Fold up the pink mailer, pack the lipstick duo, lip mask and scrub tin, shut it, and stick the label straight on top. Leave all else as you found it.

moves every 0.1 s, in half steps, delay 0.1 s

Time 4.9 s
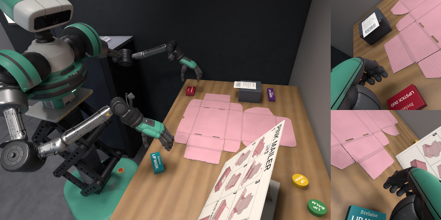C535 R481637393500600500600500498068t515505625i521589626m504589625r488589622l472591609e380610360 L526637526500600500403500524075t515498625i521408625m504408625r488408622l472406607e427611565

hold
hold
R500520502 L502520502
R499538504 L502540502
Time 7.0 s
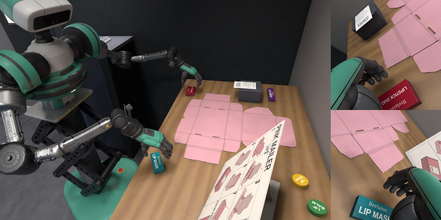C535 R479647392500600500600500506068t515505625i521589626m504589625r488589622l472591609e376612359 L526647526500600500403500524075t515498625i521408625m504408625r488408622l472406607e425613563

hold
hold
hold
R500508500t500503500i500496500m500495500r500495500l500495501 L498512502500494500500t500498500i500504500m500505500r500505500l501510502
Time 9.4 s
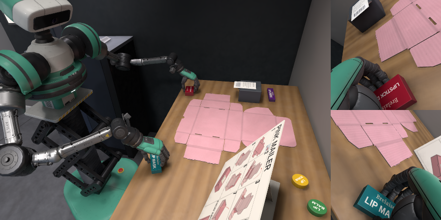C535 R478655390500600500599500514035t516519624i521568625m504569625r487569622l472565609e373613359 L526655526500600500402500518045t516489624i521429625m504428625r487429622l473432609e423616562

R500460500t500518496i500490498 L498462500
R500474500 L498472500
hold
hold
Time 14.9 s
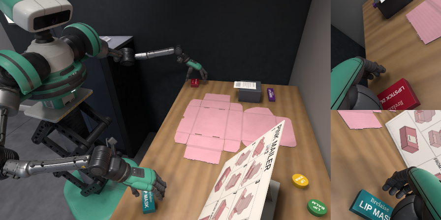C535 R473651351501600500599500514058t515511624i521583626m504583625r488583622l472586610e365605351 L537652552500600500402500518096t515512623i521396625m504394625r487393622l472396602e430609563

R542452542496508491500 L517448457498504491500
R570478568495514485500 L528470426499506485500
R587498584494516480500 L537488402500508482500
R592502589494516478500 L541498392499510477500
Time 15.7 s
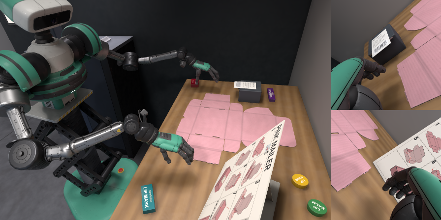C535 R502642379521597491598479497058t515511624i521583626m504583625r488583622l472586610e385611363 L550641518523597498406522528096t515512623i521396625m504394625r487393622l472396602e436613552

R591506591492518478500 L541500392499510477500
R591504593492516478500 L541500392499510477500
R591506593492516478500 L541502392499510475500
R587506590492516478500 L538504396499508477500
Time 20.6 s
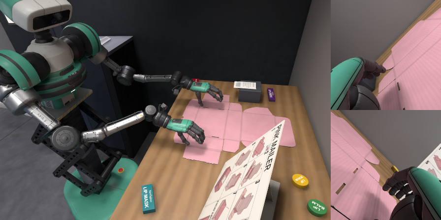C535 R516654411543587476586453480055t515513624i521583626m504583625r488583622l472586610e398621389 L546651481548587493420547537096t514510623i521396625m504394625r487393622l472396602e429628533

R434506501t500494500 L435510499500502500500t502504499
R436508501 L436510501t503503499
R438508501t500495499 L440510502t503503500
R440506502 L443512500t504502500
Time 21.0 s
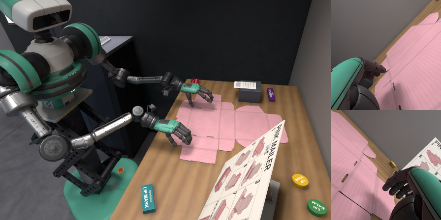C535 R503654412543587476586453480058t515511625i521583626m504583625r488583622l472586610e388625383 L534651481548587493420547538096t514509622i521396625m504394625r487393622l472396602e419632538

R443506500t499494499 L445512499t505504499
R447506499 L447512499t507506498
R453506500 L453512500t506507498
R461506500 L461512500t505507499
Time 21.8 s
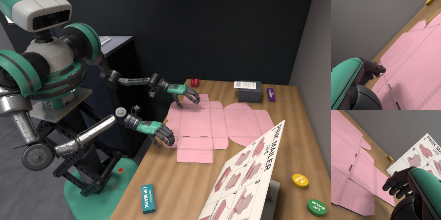C535 R487654412542587476586453480057t514511624i521583626m504583625r488583622l472586610e375628378 L518652481548587493420547538090t516500624i521396625m504394625r487393622l472396602e406636541

hold
Rt501494500
hold
hold
Rt501493500
hold
hold
Rt502493500
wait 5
Rt502493499
hold
hold
Rt502493500
L498510500
hold
hold
hold
Rt502493501
hold
hold
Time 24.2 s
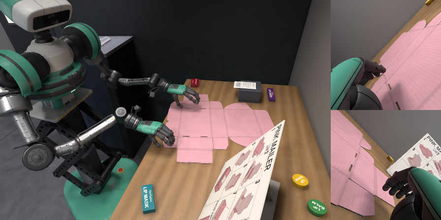C535 R487654412542587476586453481058t515511624i521583626m504583625r488583622l472586610e376628378 L518652481548587493420547538090t516500624i521396625m504394625r487393622l472396602e406636542

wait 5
Rt502493499
hold
hold
hold
hold
R500480500 L498488500
R506458499 L502466502
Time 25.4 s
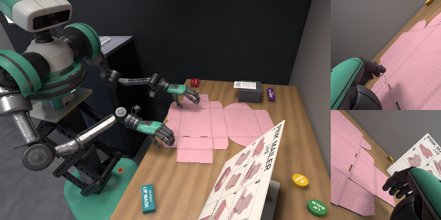C535 R487654412542587476586453480058t515510624i521583626m504583625r488583622l472586610e376628378 L518652481548587493420547538090t516500624i521396625m504394625r487393622l472396602e406636541

R536452493500496500500t500499501 L522454513498498500500
R570468490500490500500t499505501e551476500 L545462528t497504500
R601480486500486500500e566470506 L571476541500498500500t496504500
R618488484500486500500t499504500e575464514 L587486553500496500500
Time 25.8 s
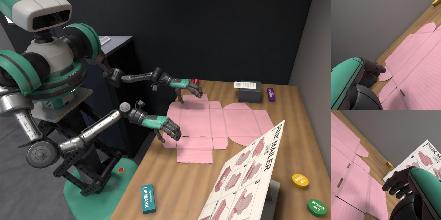C535 R493646411543588477587453483062t516506625i521583626m504583625r488583622l472586610e381626377 L522645484548588493420547537096t518509623i521396625m504394625r487393622l472396602e411634543

R622492483500484500500e579460523 L596488559
R622490483500484498500e580452529 L589488555500496500500t500501500
R622490483502484498500e582444536 L556490536t500501500
R616490483502484498500 L519496514
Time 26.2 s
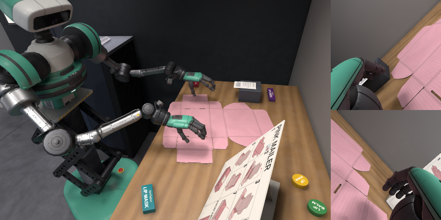C535 R518645408544588481588454493058t515510625i521583626m504583625r488583622l472586610e397617382 L540642495547588494419546535096t515512623i521396625m504394625r487393622l472396602e424627545

R574494489500490498500
L500498500500500498500
hold
R498498498
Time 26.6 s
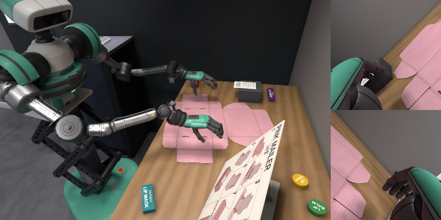C535 R534643406546588485589454499058t515510625i521583626m504583625r488583622l472586610e409609388 L543642497548588494419547535096t515512623i521396625m504394625r487393622l472396602e425626545

R500500498
B503500500
B510500500
L500502498 B519501499
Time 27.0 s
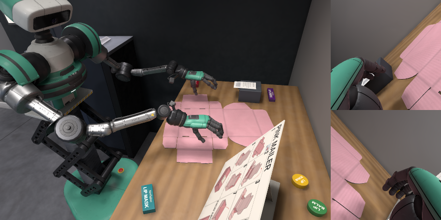C535 R534643405546587485588453499058t515510625i521583626m504583625r488583622l472586610e409609388 L543641497548587494419547535096t515512623i521396625m504394625r487393622l472396602e426626545

B526501499
B529501499
B526501499
B519501499
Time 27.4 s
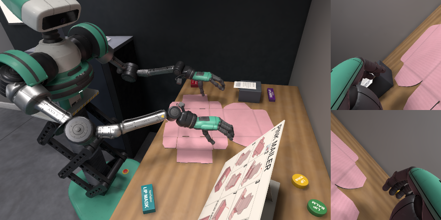C535 R545644402546588485588453498058t515510625i521583626m504583625r488583622l472586610e418609385 L554642493548588494419547535096t515512623i521396625m504394625r487393622l472396602e435626542

B509501500
hold
hold
hold
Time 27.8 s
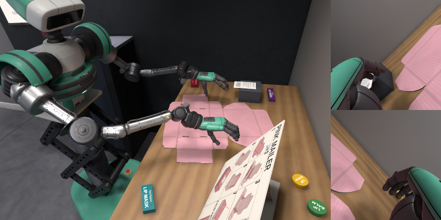C535 R548643401546587485588453498058t515510625i521583626m504583625r488583622l472586610e423609384 L557641492548587494419547535096t515512623i521396625m504394625r487393622l472396602e440626541

hold
hold
hold
hold
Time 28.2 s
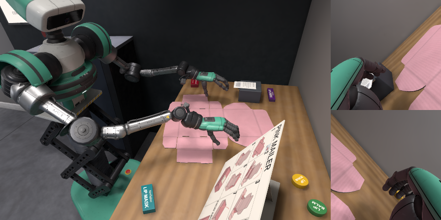C535 R548644401546588485588453498058t515510625i521583626m504583625r488583622l472586610e423609384 L557642492548588494419547535096t515512623i521396625m504394625r487393622l472396602e440626541

hold
R498516500 L529498516
R498534498 L557500530500498500500
R500548498 L551512529
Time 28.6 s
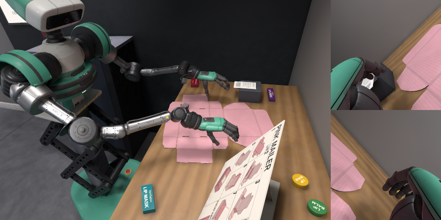C535 R548645401546588485588453498058t515510625i521583626m504583625r488583622l472586610e422609384 L561641494548587495419547535096t515512623i521396625m504394625r487393622l472396602e441625541

R500544500 L522530513
R498528502 L504540503
R498510500 L498540500
L498528500
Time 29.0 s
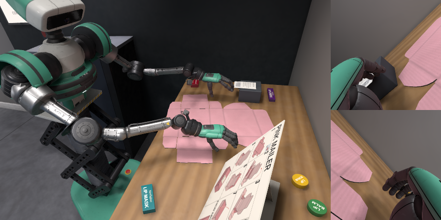C535 R548653401546588485588453498058t515510625i521583626m504583625r488583622l472586610e422611387 L566648497548588495419547534096t515512623i521396625m504394625r487393622l472396602e445623539

hold
hold
hold
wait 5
R500502500 L494502501
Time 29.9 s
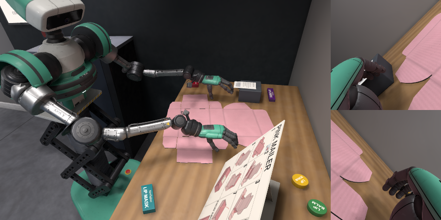C535 R548653401546588485588453498058t515510625i521583626m504583625r488583622l472586610e422611387 L566650496548587495419547534096t515512623i521396625m504394625r487393622l472396602e444624539

R500504500 L491504502
R498504500 L491506502
R496504501 L494504501
R493506503 L492506498
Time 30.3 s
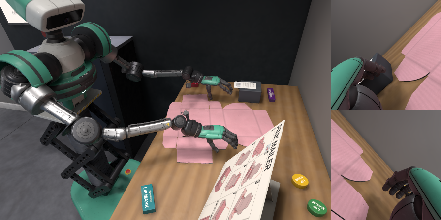C535 R548654401546588485588453498058t515510625i521583626m504583625r488583622l472586610e422611387 L564651497548587495419547534096t515512623i521396625m504394625r487393622l472396602e443624539

R488506508 L489506496
R481508512 L479508492
R475506513 L473510490
R466508507500500500500t501496500 L473510490t503503499
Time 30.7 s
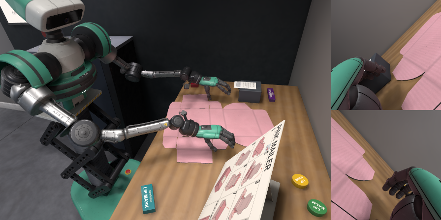C535 R546654402546587485588453498055t514514624i521583626m504583625r488583622l472586610e420613386 L562651496548587495419547535096t513510623i521396625m504394625r487393622l472396602e441626540

R457506499t502494500 L475508491t504505499
R450508496 L475510491t505507498
R444508494t501492500 L474510488
R438508495t501492500 L472510488t506508497
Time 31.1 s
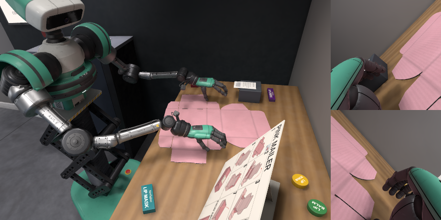C535 R536654403547587485588453499053t515515624i521583626m504583625r488583622l472586610e413618382 L557651494548587495419547535096t512508624i521396625m504394625r487393622l472396602e437628540

R434508494t501491500 L470510488
R432508494t501490500 L468510487
R431508496t501490500 L466510485
R431508496t501489500 L466510485t507505498
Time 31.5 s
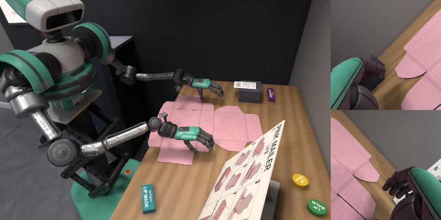C535 R525654402547587485588452499054t515514624i521583626m504583625r488583622l472586610e402623375 L551652492548587495419547535096t513511622i521396625m504394625r487393622l472396602e433630540

R433508496 L468510485t508505498
R435508497t501489500 L470510488
R441510498 L472510488498500500500t503503498
R447510497 L474510486
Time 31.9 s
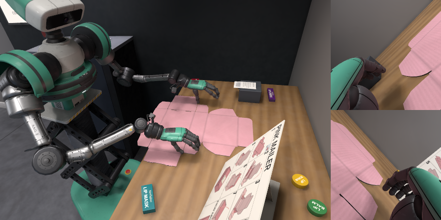C535 R511654401547587485588452499056t515512624i521583626m504583625r488583622l472586610e391625370 L545652490548587495419547535096t515512622i521396625m504394625r487393622l472396602e428632540

R456510497 L478510489t502503499
R474510499t501490500 L487510493
Lt504504499
R498510500t501489500 Lt505505499
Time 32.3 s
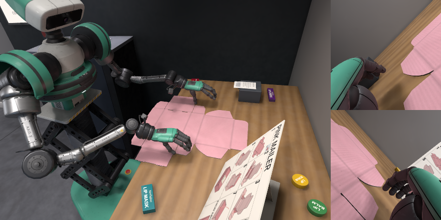C535 R503654401547587485588452498057t515512624i521583626m504583625r488583622l472586610e384626367 L541652488548587495419547535096t513511622i521396625m504394625r487393622l472396602e425634540

hold
R498504498 L500506498
R498484498 L498486498t503505498
R498458498 L500462498t504505498
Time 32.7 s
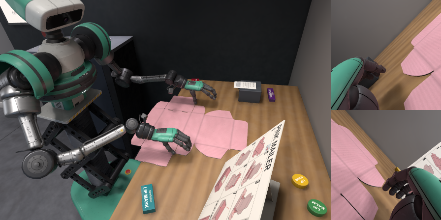C535 R503654401546587485588453498059t515509625i521583626m504583625r488583622l472586610e384626367 L541652488548588495419546535096t514512622i521396625m504394625r487393622l472396602e425634540

R500428500t501496500 L500434500t503501500
R500412500t499506500e521474478 L500420500t501498502
R500398500t499509500 L500406500t500497502
R500402500 L502408500t500498501
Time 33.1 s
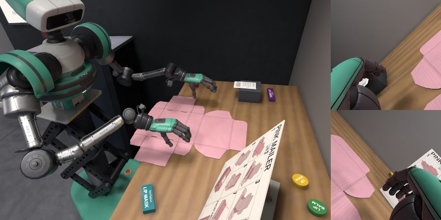C535 R502641401546587485588453498065t516503625i521583626m504583625r488583622l472586610e386623364 L541641488548587495419547535096t518515622i521396625m504394625r487393622l472396602e427632541

R500436500 L502440500t498499500
L500478500
Rt500501500
R500500500
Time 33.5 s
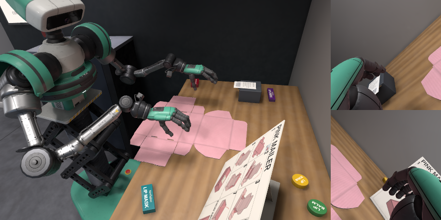C535 R502628401546587485588453499058t515510624i521583626m504583625r488583622l472586610e390619361 L541628488548587495419547535096t516513623i521396625m504394625r487393622l472396602e432630542

hold
hold
hold
L500502500
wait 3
B499500500
B489499499
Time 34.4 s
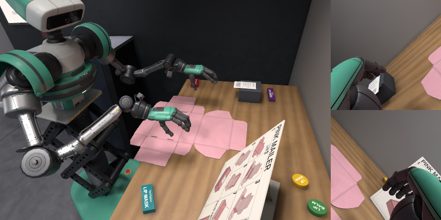C535 R503628401546587485588453499058t515511624i521583626m504583625r488583622l472586610e390619362 L541628488548587494419547535096t515513623i521396625m504394625r487393622l472396602e432630542

B474499499
L493494503 B463498499
B464498499
B474499499
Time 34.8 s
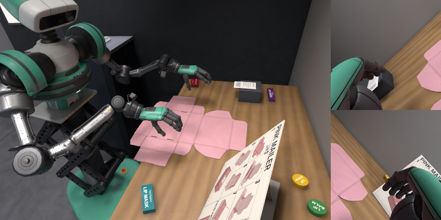C535 R492628404546587485588453498058t515511624i521583626m504583625r488583622l472586610e381619364 L531628491548587494419547535096t515513623i521396625m504394625r487393622l472396602e424630544

hold
hold
hold
hold
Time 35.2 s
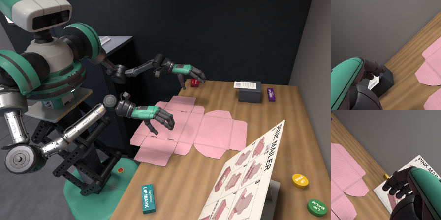C535 R488629405546587485588453498058t515511624i521583626m504583625r488583622l472586610e375619366 L527629492548587494419547535096t515513623i521396625m504394625r487393622l472396602e418630546

hold
hold
hold
hold
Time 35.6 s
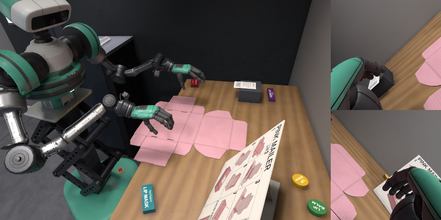C535 R487628405547587485588453498058t515511624i521583626m504583625r488583622l472586610e375619366 L526628492549587494419547535096t515513623i521396625m504394625r487393622l472396602e418630546

hold
hold
hold
hold
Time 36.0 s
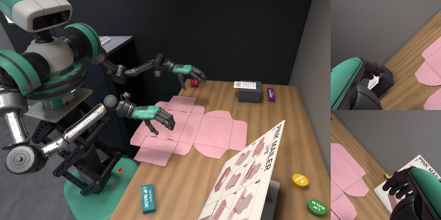C535 R488628405546587485588453498058t515511624i521583626m504583625r488583622l472586610e375619366 L527628492548587494419547535096t515513623i521396625m504394625r487393622l472396602e418630546

hold
hold
hold
hold
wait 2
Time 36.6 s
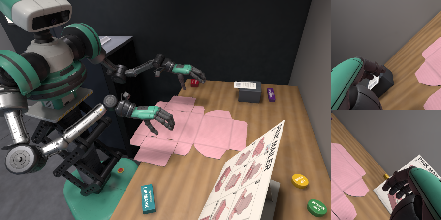C535 R488628405546587485588453498058t515511624i521583626m504583625r488583622l472586610e375619366 L527628492548587494419547535096t515513623i521396625m504394625r487393622l472396602e418630546

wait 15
R516494493513504505500t500498500i500502500m500503500r500503500l500502500 L471510473501500506500
R532492486527510510500t500492500i500507500m500508500r500508500l501505499 L440520446501500515500
R536498483538514514500 L423530429500500518500
R532510486544516515500t500495500l500504499 L423532429500500518500
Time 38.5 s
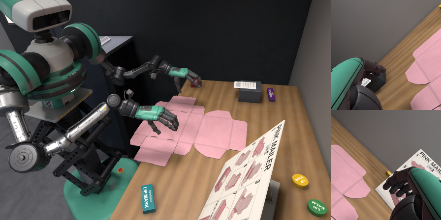C535 R492627404542591494590458489067t515506625i521588626m504588625r488589622l473589609e378619367 L519631485543590495416542535096t515513623i521396625m504394625r487393622l472396602e416632544

R527516487548516516500 L421536428500500518500
R527518487548516516500 L421534428500500520500
R528518485548516516500 L421534428500500520500
R528518485548518516500 L421536428500500520500
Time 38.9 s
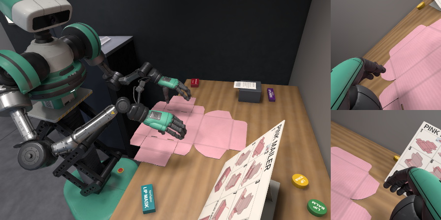C535 R497631402531593521592476467073t515503624i521590626m504591625r488591622l473592608e383619371 L502639470531595494411530535096t515513623i521396625m504394625r487393622l472396602e411636536

R526520485548518516500 L421536428502500519500
R525520487546518516500 L420536432502500519500
R525520487546516516500 L420540444501500516500
R525520487546516516500 L422546463499500512500e465508503
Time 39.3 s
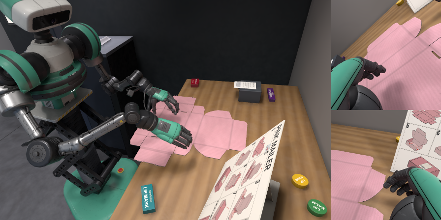C535 R502635400525584548588501452073t515503624i521590626m504591625r488591622l473592608e387620375 L485647456518598495408518535096t515513623i521396625m504394625r487393622l472396602e406639527

R525522487547518518500 L433546486496500499500e458502536
R525522489547518518500 L452544504493500486500
R525522489546516516500 L469536510489500475500
R523522488542516515500 L484530507487500467500
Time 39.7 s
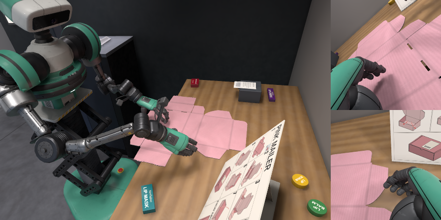C535 R508639398522566571580529448073t515503624i521590626m504591625r488591622l473592608e392619379 L474656453521597492409523534096t515513623i521396625m504394625r487393622l472396602e396640532

R514514493529512510500 L491526502485500462500
L494524501487502465500
R500500500 L496516499492502478500
hold
